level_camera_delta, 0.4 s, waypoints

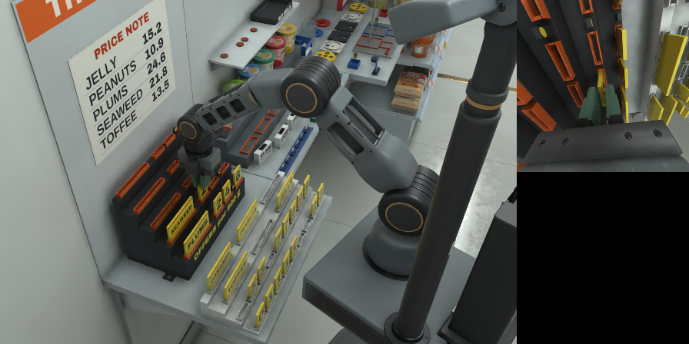R -151 925 1024, 0 100 0, 92 0 -40, 13. Base. Camera 1897, 0 66 75, 100 0 0

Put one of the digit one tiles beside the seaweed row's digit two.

R554489472500500500507 B500500500
